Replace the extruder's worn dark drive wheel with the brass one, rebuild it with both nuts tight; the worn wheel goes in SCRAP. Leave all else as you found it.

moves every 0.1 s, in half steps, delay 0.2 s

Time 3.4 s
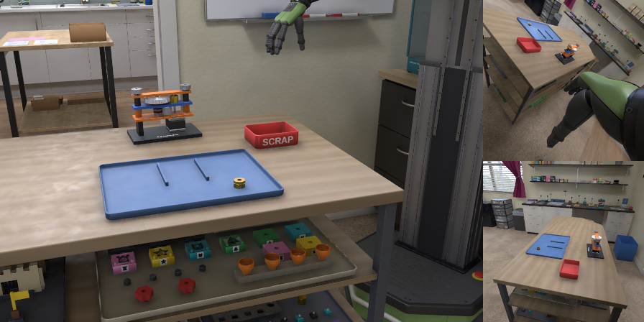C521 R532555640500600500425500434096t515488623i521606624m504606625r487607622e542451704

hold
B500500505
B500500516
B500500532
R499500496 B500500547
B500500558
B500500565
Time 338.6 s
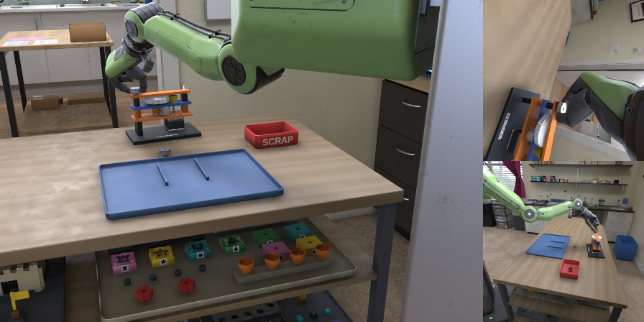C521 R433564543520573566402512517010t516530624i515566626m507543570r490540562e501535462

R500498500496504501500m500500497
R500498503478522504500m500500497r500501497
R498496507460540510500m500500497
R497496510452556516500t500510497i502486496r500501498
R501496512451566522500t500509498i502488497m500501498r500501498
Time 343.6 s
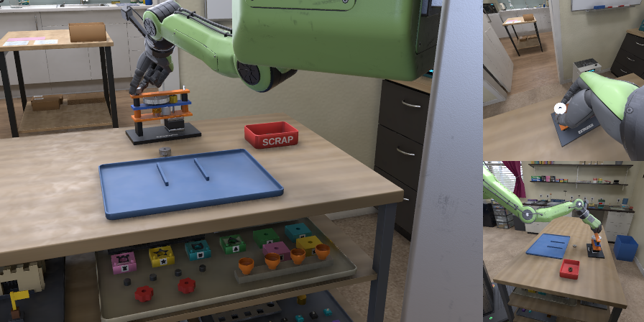C521 R434564543447585504526512596014t515527624i515566626m506545563r490542557e507534465

R487496502498418441500
R492496499509408446500i500502500m500499505r500498504
R492496496516400451500i500501500m500498507r500499505
R494500492525398454500m500499509r500499505
R493500490535402456500t500505500i500495500m500500507r500499506
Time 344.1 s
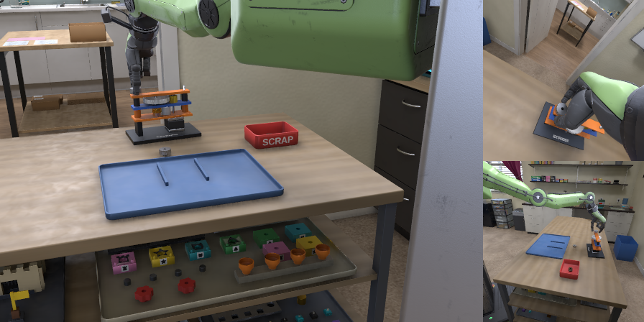C521 R433564543508599491455512588020t515523624i515571626m506543567r490541560e490510472

R498506487542410463500
R500504487549418468500t500505500i500494500
R503506488552428473500t500504500i500499500
R503506488553438480500t500503499i500494498
R503506490536460488500t500507498i501489497m500500498r500501498
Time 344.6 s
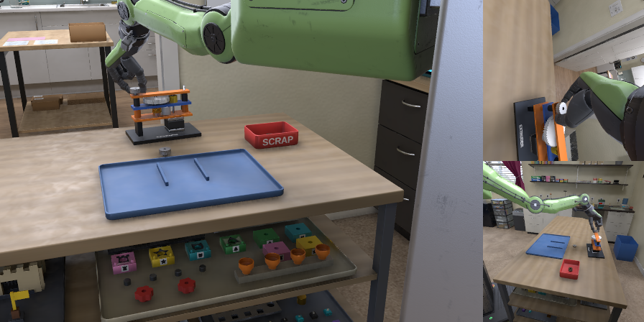C521 R433564543528587542408511538013t515528624i515568626m506543574r490540566e493523467

R502502496516484495500t501512496i502485495m500500497r500500497
Ri503485496m500500497r500500497
Ri502485496m500500497r500500497
Rt500511497m500500497r500500497
Ri502485496m500500497r500500497
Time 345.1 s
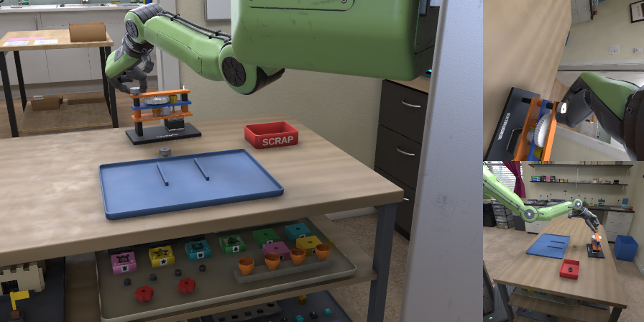C521 R433564543520572566402512516010t516530623i515566625m506543570r490540562e501535462

R502500499497502500500m500500497r500500497
R500498503482516503500
R498496507464536509500m500500497r500501497
R499496508454552515500
R500496510453564520500
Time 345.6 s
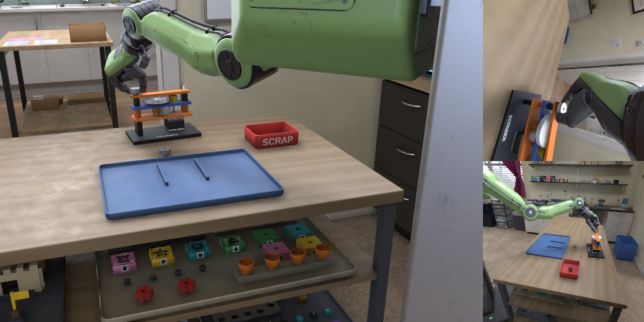C521 R433564543525581553405512528010t515530624i515566625m507544566r490541558e497529464

R501496512455572526500m500501498r500501499
R504496512458580531500
R507498510465586536500
R508500507473590540500
R511500504481590542500
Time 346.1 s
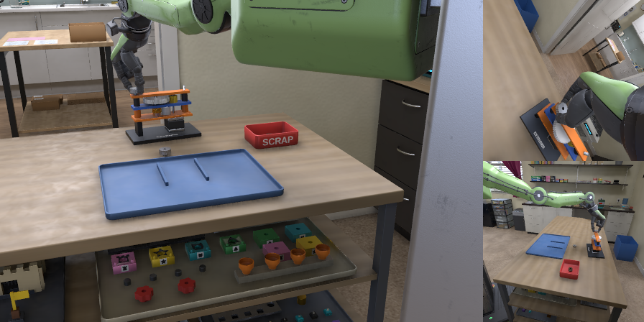C521 R433564543517599497441512580011t515529624i515565625m507545563r490542556e489509472

R511500502488588544500
R512502499493580548500
R512502496500572550500t502514496i502487496r500501500
R511504494504558552500
R508504494507544550500t502511497i501490497
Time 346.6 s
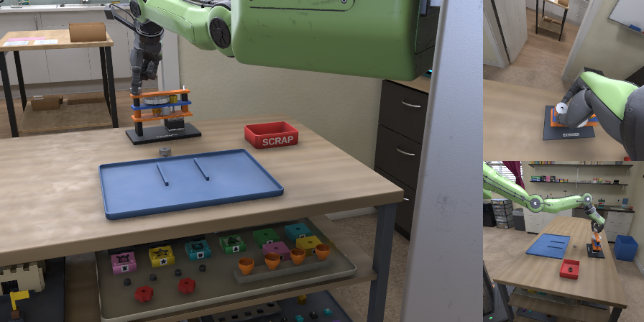C521 R433564544466594493510511599011t515529624i516565625m507545563r490542556e499525469

R506502495505526534500t500504499i500496499
Rt500499500i500501500r500499500
R494498502497484480500t499498500i500502500
R489496506491460452500t499497500i500503500
R485494506493438440500t500496500i500504500
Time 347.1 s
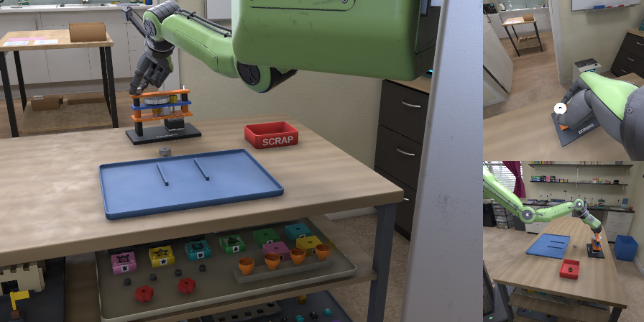C521 R434564543450586503524511596014t515527624i516566625m507545563r490542556e505532466

R485496504498420441500t500497500
R490496500506408445500m500499503r500499503
R492496496514402449500t500499500i500501500m500500506r500499505
R494500492525400454500m500500506r500498506
R494502489535400456500t500503500i499498500m500500508r500499507
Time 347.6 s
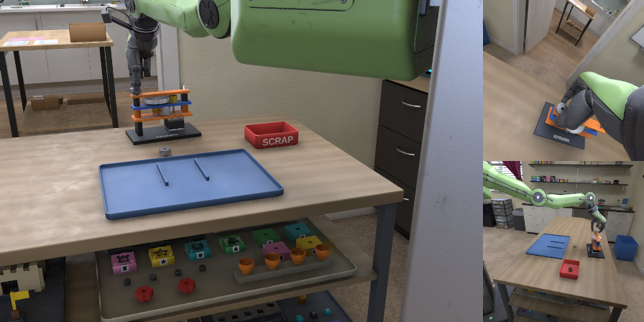C521 R433564544507599490456512589019t515523624i515570625m507544566r490541559e490510472

R496504488543408460500t500505500i499496500
R499504488548416467500i500496500
R502506486551426474500t500504500i500495500
R503506488553438480500t500501500i500499500
R504504492538460487500t501503499i501494499
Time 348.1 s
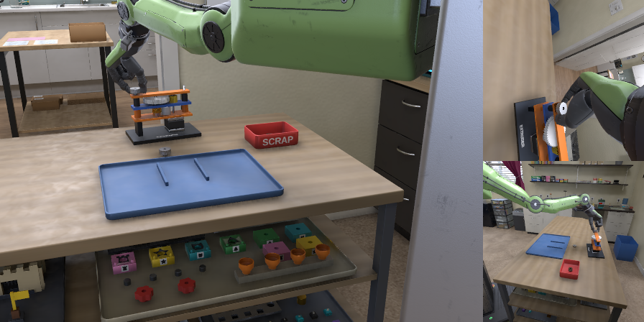C521 R433564543528587541408512538014t515527624i515568625m507544574r490540565e493522467

R502502496516482495500t501508498i502489497m500500497r500500497
R500498503490510503500t501512497i502485496
R498496507466534508500i502486496m500500497r500500497
R499494508454552515500t501512497i502485496m500500497r500500497
R500494510453562520500i502486496m500500497
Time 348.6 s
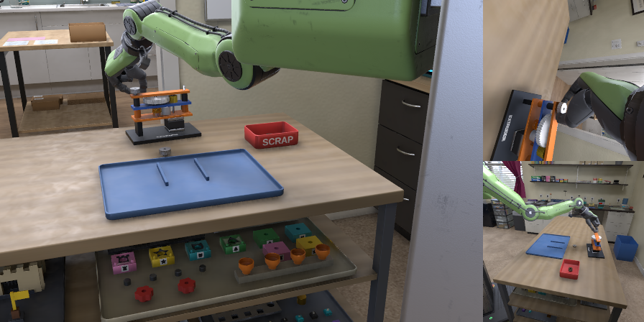C521 R433564543525581553404512527010t515530624i515566625m507544571r490540563e497529464

R501496512455572526500m500500497r500500497
R504496512458580531500m500500497r500501497
R507498510465584536500
R509498508472590539500m500500497r500501498
R509500506480590543500
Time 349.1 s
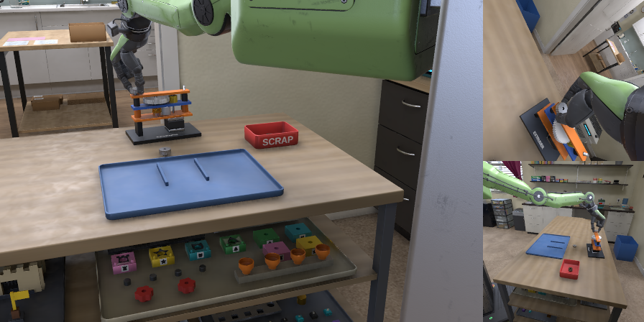C521 R433564543517598498440512579010t515530624i515566625m507544566r490541558e489510472

R510500503488588544500m500501497r500501498
R512500499493582548500
R512502496497574550500
R511504494503560550500
R511504494508546551500t502512497i502490498r500501500
